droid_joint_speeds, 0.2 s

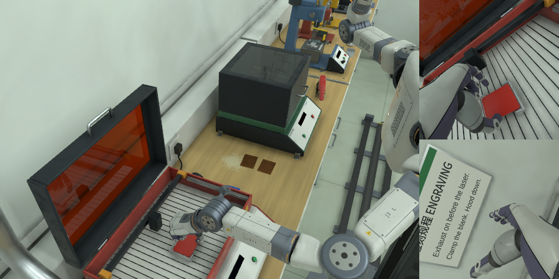R joints 75 64 1 125 51 -98 134, 432 -400 814, 90 41 16, 44 -87 -20, 96, tips 15 -12 123, 21 106 124, 4 106 125, -13 107 122, -28 104 102. L joints 52 46 -59 72 62 -46 12, 677 314 145, 0 -7 -100, -98 20 -2, 40, tips 15 -9 120, 16 -84 120, 6 -44 64, -10 -42 57, -22 -41 52. Torso joints 821. Base. Camera 453 956 1078, 18 -75 -63, -97 -23 0

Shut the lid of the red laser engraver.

[0.00, 0.00, 0.00, 0.00, 0.00, 0.00, 0.00, 0.00, 0.000, 0.000, 0.000, 0.000, 0.000, 0.000, 0.000, 0.000, 0.000, 0.000, 0.000, 0.000, 0.000, 0.000, 0.000, 0.02, 0.26, 0.09, 0.54, -0.34, -0.06, 0.35, 0.56, 0.000, 0.000, 0.000, 0.000, 0.000, 0.000, 0.000, -0.002, 0.018, 0.000, 0.008, 0.018, 0.004, 0.007, 0.016, 0.000, 0.000, 0.000, 0.00]
